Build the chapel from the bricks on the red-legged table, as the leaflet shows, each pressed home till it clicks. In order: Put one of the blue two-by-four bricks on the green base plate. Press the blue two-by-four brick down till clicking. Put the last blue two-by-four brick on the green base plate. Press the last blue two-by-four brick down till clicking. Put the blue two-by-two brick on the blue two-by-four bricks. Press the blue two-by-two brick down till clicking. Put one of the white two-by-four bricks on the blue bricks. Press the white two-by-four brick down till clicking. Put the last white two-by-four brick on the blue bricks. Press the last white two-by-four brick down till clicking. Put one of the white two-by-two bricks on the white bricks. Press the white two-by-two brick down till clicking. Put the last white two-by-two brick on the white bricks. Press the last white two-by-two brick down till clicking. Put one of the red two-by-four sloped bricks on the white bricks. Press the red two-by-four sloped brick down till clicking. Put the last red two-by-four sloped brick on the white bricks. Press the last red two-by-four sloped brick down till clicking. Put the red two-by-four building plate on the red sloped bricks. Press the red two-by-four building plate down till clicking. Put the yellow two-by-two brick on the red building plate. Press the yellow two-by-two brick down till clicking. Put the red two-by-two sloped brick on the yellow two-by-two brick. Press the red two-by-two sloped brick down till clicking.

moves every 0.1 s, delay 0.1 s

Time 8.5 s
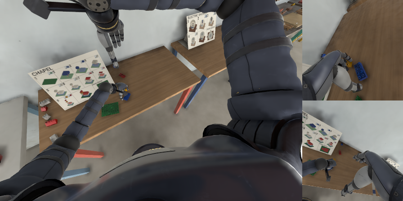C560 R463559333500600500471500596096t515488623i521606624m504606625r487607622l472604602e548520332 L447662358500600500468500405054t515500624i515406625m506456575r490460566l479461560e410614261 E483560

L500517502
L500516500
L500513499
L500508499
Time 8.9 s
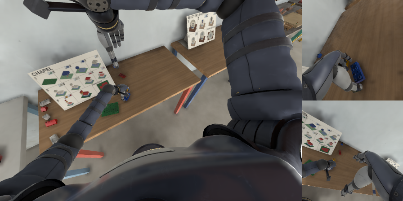C560 R463559333500600500471500596096t515488623i521606624m504606625r487607622l472604602e548520332 L448670360500600500467500406054t515500624i515406625m506456575r490460566l479461560e413614262 E483560

L500505500
hold
hold
Lt500494500i500506500
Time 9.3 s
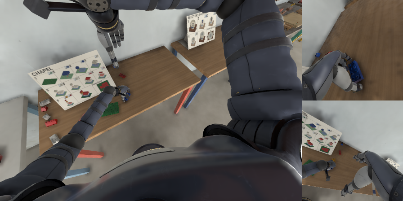C560 R463559333500600500471500596096t515488623i521606624m504606625r487607622l472604602e548520332 L448672360500600500467500406054t515500624i515406625m506456575r490460566l479461560e414615262 E483560

Lt500487500i500514500
Lt500494501i500506501m500500499r500500499
Lt500497500i500503500m500500499r500500499
Lt500497500i500504500
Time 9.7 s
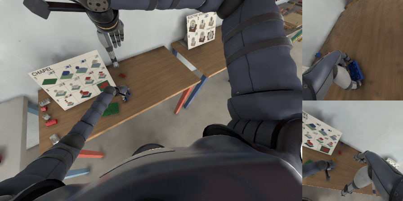C560 R463559333500600500471500596096t515488623i521606624m504606625r487607622l472604602e548520332 L448672360500600500467500406041t515492624i515415625m506456574r490460566l479461560e414615262 E483560

Lt501490499i501512499m500500498r500500498l500500498
Lt501483499i502517499m500500497r500500497
Lt501482498i502518498m500500497r500500497l501500497
Lt500481498i501519498m500500497r500500497
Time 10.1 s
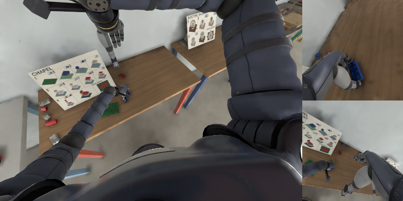C560 R463559333500600500471500596096t515488623i521606624m504606625r487607622l472604602e548520332 L448672360500600500467500406039t515491624i515417625m506456572r490460564l478461558e414615262 E483560

Lt501481498m500500497r500500497l501499498
Lm500500497r500500497l501499498
Lm500500497r500500497l500500498
Lm500500497l500500498
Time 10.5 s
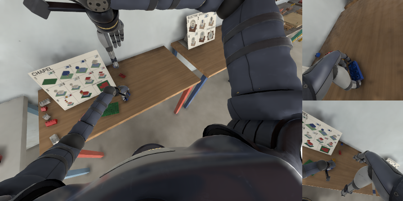C560 R463559333500600500471500596096t515488623i521606624m504606625r487607622l472604602e548520332 L448672360500600500467500406038t515490624i514417625m506456568r490460560l479460555e414615262 E483560

L500499500m500500497r500499497l500500498
L500494500
L499488499500501500500m500499498l500499498
L497481495500507500500
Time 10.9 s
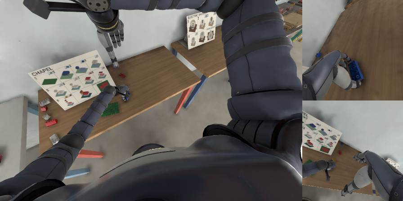C560 R463559333500600500471500596096t515488623i521606624m504606625r487607622l472604602e548520332 L448670360500600500467500406038t515490624i514417625m506456564r490459557l479460553e413614262 E483560

L493477489500513500500m500499498r499499499
L488481484500516499500
L483488481499517499500
L480494479499518500500t500482498r500498499l500499499
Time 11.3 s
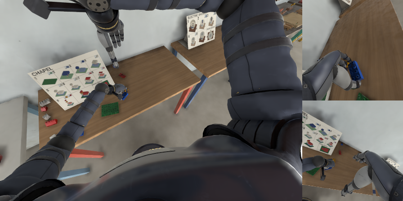C560 R463559333500600500471500596096t515488623i521606624m504606625r487607622l472604602e548520332 L444662354500600500450500414039t515490624i514417625m506455562r490458556l478459551e405612260 E483560

L478497478500518500500
L477498477500517500500
L476498476499517500500
L476499477499518499500
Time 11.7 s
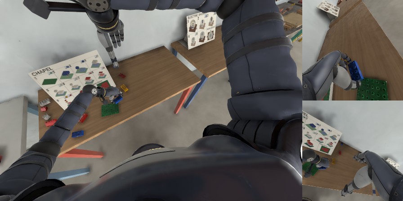C560 R463559333500600500471500596096t515488623i521606624m504606625r487607622l472604602e548520332 L434660345499600500429500430039t515490624i514417625m506455562r490457555l478458551e395608254 E483560

L476499478500518499500
L477500480500518500500
L479501481499518500500
L480503481499517500500
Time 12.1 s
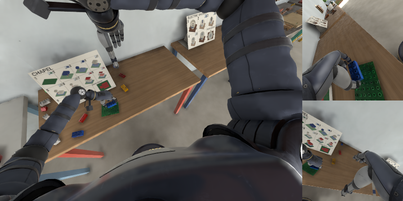C560 R463559333500600500471500596096t515488623i521606624m504606625r487607622l472604602e548520332 L423660334500600500411500455039t515490624i514417625m506455562r490457555l478458550e387604249 E483560

L481505482500516500500
L484507485500513500500
L489506489499510500500
L495504494499505500500
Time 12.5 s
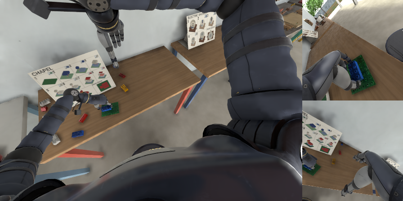C560 R463559333500600500471500596096t515488623i521606624m504606625r487607622l472604602e548520332 L416663328500600500404500472039t515490624i514417625m506455562r490457555l478458550e385602247 E483560

hold
hold
L500500500
L500501500
L501506501
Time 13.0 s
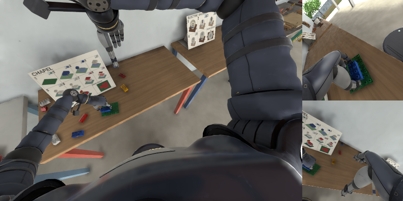C560 R463559333500600500471500596096t515488623i521606624m504606625r487607622l472604602e548520332 L415663327500600500403500475039t515490624i514417625m506455562r490457555l478458550e385602247 E483560

L502510502
L502511501
L501510500
L500508500
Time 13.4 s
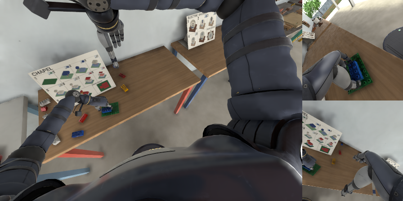C560 R463559333500600500471500596096t515488623i521606624m504606625r487607622l472604602e548520332 L416668328500600500403500475039t515490624i514417625m506455562r490457555l478458550e387604248 E483560

L500505500
L500503500
L500503500
hold
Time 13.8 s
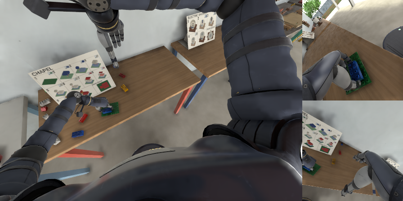C560 R463559333500600500471500596096t515488623i521606624m504606625r487607622l472604602e548520332 L416670328500600500403500475039t515490624i514417625m506455562r490457555l478458550e387604249 E483560

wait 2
Lt500486499i502514499
L500500500t500495500i501505500
Lt500501500i500499500
Lt500502500i500498500
Lt500503500i500497500
Lt500504500i500496500
Li500496500m500501505r500502504l500502504
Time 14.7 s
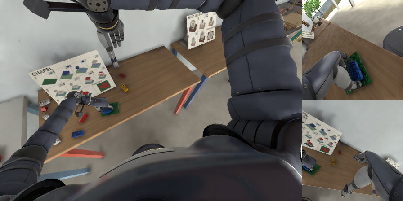C560 R463559333500600500471500596096t515488623i521606624m504606625r487607622l472604602e548520332 L416670328500600500403500475045t515494624i515413625m506455562r490457555l478458550e388604249 E483560

Lt500502500m500502507l500501503
Lm500501508r500502507l501502505
L500498500m500500506r500500504l501501502
L500490499m500500505r500500502l500500502
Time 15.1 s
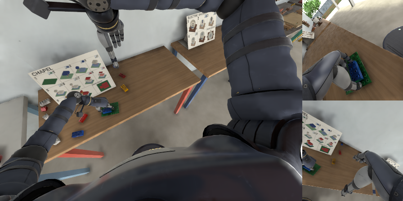C560 R463559333500600500471500596096t515488623i521606624m504606625r487607622l472604602e548520332 L416670328500600500403500475047t515496624i515411625m506457570r490459561l478460555e388604249 E483560

L500483500t500496500i500504500r500501504l500501504
L499486500t500488500i500512500m500500502
L499493500500501500500t500488500i500512500
L499498500t500489500i500512500
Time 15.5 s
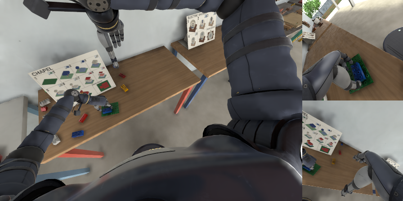C560 R463559333500600500471500596096t515488623i521606624m504606625r487607622l472604602e548520332 L415664328500600500403500475036t515489624i515419625m506457574r490460566l478461559e386603248 E483560

Lt500491500i500512500
Lt500491500i500512500
Lt500491500i500505500
Lt500491500i500506500
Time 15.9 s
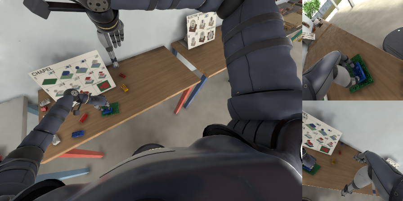C560 R463559333500600500471500596096t515488623i521606624m504606625r487607622l472604602e548520332 L415664328500600500403500476017t515477624i515433626m506457574r490460566l478461559e386603248 E483560

Lt501497499i501506499m500500499
Lt500499500i500503500m499500500
Lt500497499i500504499m499500500
Lt501490498i501508498m500500498r500499498l501499498
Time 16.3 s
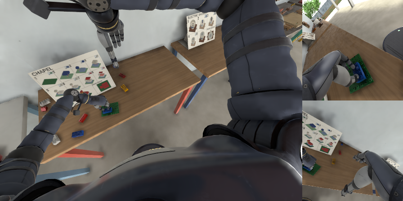C560 R463559333500600500471500596096t515488623i521606624m504606625r487607622l472604602e548520332 L415664328500600500403500476010t515472624i515437625m506457574r490460566l478461559e386603248 E483560

Lt500499500i500501500m501500500r500499500l501499500
L500503500t500496499i500504499m501500499r500500499l501500499
L500508500t499504501i499494501m500500502r500501501l500500501
L500510500
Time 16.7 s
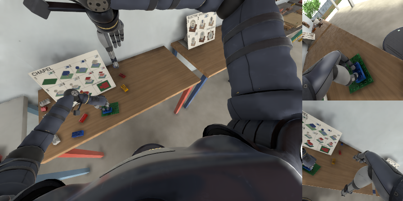C560 R463559333500600500471500596096t515488623i521606624m504606625r487607622l472604602e548520332 L415665328500600500403500476002t515467623i516442624m507457573r490459565l479461559e386603248 E483560

L499512498500500501500r500500501l500500501
L499515498i499493502
L499519498i499493502
L498521497t501495499i500497501m500500499r500500499l500500499
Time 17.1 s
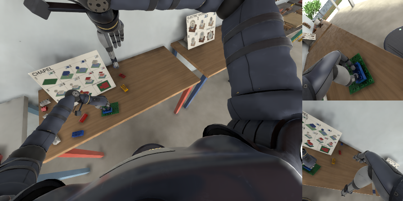C560 R463559333500600500471500596096t515488623i521606624m504606625r487607622l472604602e547520333 L415666329501600502403501476005t515470624i516444623m506457575r490460566l479461559e386604250 E483560

L497523497t501490498i500501501m500500497r500500497l500500497
Lt502484496i501506499l501500497
L496522498t502483495i501507499m500500497r500500497
Lm500500497r500500497l501499498
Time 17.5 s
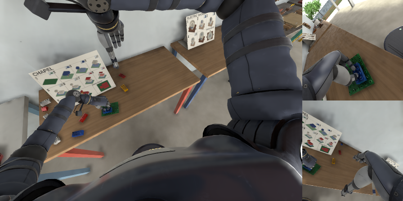C560 R463558333499600500471499596096t515488623i521606624m504606625r487607622l472604602e547520334 L415666330500600502403501476002t516468624i517445622m506456572r490460563l479461557e386604251 E483560

Lt501486496i500505499m500500497l500500498
L495520498t501487496i500504499r500500498l500500498
L495511498t500491498i499500501m500501500r499500500l501500500
L495500498t500498500i499494503m500500502r500500502l500500502
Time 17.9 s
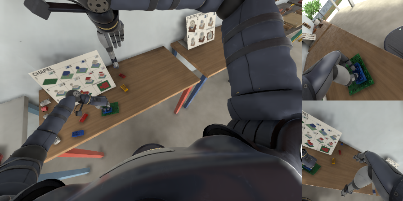C560 R463558333500600500471500596096t515488623i521606624m504606625r487607622l472604602e547520333 L415666329500600502403500476001t516467624i517444622m506457569r490460561l479461554e386604250 E483560

L496488499t500504501i499490503m500501504
L498479499499499500500t500507501i499491502r500500502l500499503
L498481496500493500500m500500502r500500502l500500503
L496491492500487500500t499505500i499496500m500499502r500500502l500500502
